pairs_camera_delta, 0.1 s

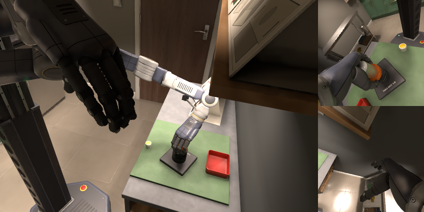R -91 -10 295, -6 81 59, 84 36 -40, 96, tips 15 -12 123, 21 106 124, 4 106 125, -13 107 122, -28 104 102. L 98 171 893, -6 81 58, 75 -35 56, 54, tips 15 -12 124, 21 -82 126, 4 -81 125, -12 -78 122, -28 -81 109. Base. Camera 1592, 6 -81 -59

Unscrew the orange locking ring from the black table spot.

R: position x=+0 y=+1 z=-1 rotation rx=+0.0 ry=+0.1 rz=-0.1 | L: position x=+0 y=+1 z=+1 rotation rx=+1.6 ry=-14.7 rz=-10.4 grip=-17 thumb thumb_x=+1 thumb_y=-21 thumb_z=-3 index index_x=-1 index_y=+10 index_z=-1 middle middle_x=+0 middle_y=+5 middle_z=-1 ring ring_x=+0 ring_y=+0 ring_z=+0 little little_x=+0 little_y=+0 little_z=+0 | base forward=+0 left=+0 turn_left=+0.0
